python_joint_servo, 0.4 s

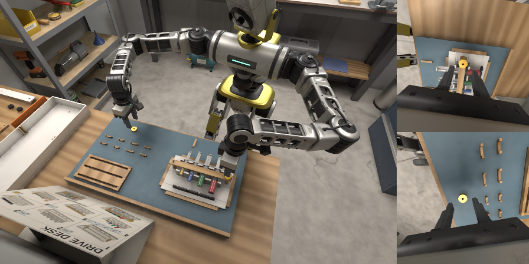R joints 77 67 -75 102 -94 94 -67, 432 -345 92, 0 0 -100, 98 19 0, 44. L joints 89 32 -78 93 -90 101 156, 466 128 154, 0 0 -100, 100 9 0, 40. Torso joints 356. Base. Camera 804 201 771, -53 -31 -79, -49 87 -1
right.servo_j([1.339, 1.169, -1.307, 1.774, -1.648, 1.634, -1.167])
right.gripper.move(0.044)
left.servo_j([1.549, 0.566, -1.366, 1.629, -1.573, 1.765, 2.719])
left.gripper.move(0.040)
torso.move(0.356)
base.move(0.000, 0.000, 0.000)

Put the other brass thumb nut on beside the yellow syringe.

right.servo_j([1.337, 1.183, -1.305, 1.766, -1.650, 1.633, -1.193])
